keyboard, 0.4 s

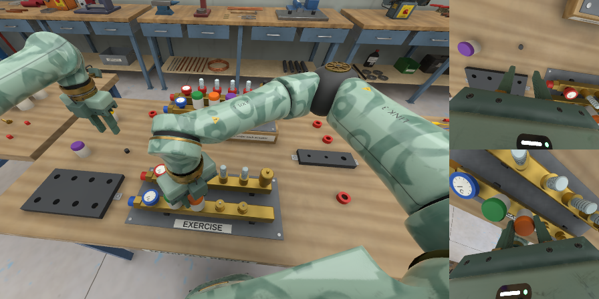R -74 400 182, 0 100 0, 77 0 63, 39. L -355 357 383, -1 100 0, 99 1 -17, 37. Base. Head -14 50. Camera 1382, 0 77 64, 100 0 0

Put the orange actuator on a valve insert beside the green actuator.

R> f11 x10
